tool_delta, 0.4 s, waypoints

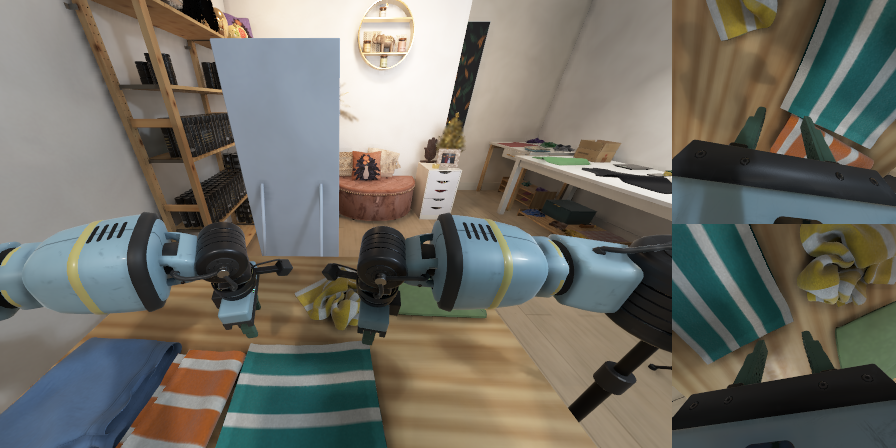R 67 407 309, -1 98 19, 17 -18 97, 49. L -176 405 322, -1 98 20, 16 20 -97, 50. Base. Head 0 29. Camera 815, 0 48 88, 100 0 0

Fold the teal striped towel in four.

R479454494505501534500 L526498501498499467500 B500500500
